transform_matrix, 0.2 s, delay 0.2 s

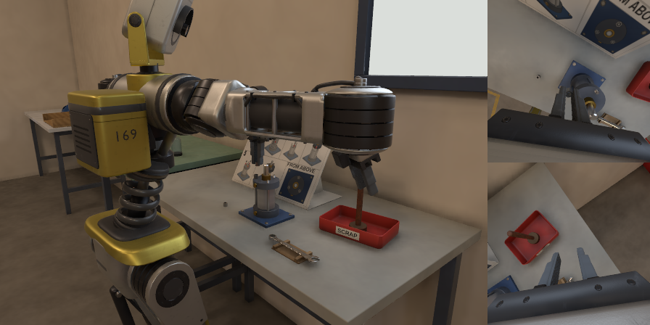R 361 -378 199, 37 -18 -91, -45 -89 0, 32. L 422 44 170, 0 0 -100, 19 -98 0, 12. Base. Camera -364 -765 473, 64 72 -26, 74 -67 -2
right matrix: 0.815 -0.447 0.368 0.361 -0.410 -0.894 -0.179 -0.378 0.410 -0.005 -0.912 0.199; gripper: 0.032
left matrix: 0.982 0.187 -0.001 0.422 0.187 -0.982 0.002 0.044 -0.001 -0.002 -1.000 0.170; gripper: 0.012
base: 0.000 0.000 0.000

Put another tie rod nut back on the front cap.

right matrix: 0.815 -0.447 0.368 0.361 -0.410 -0.894 -0.179 -0.378 0.409 -0.005 -0.912 0.199
left matrix: 0.612 0.791 -0.001 0.432 0.791 -0.612 -0.005 -0.013 -0.004 0.002 -1.000 0.168; gripper: 0.000
